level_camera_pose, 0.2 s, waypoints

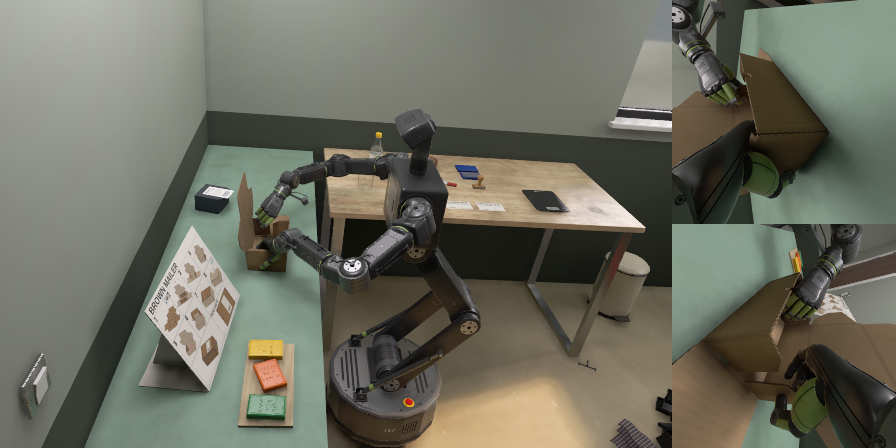R -206 1075 1790, -59 81 -7, 0 -9 -100, 12, tips 17 28 107, 17 66 108, 6 43 75, -10 40 66, -21 39 60. L -169 1108 1569, -55 83 -9, 7 -6 -100, 5, tips 14 -33 124, 21 -53 124, 4 -53 124, -13 -53 121, -27 -54 109. Base. Camera 1130, 5 50 86, 100 -9 0
R448769697441581493500491400012t500500500i500500500m500500500r500500500l500500500 L458777642445583491507494400005t500500500i500500500m500500500r500500500l500500500 B500500500

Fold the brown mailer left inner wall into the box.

R448771697441581493500491400012l500499500 L458778642444582491507494400000t502482494i500505498m500503498r501504498
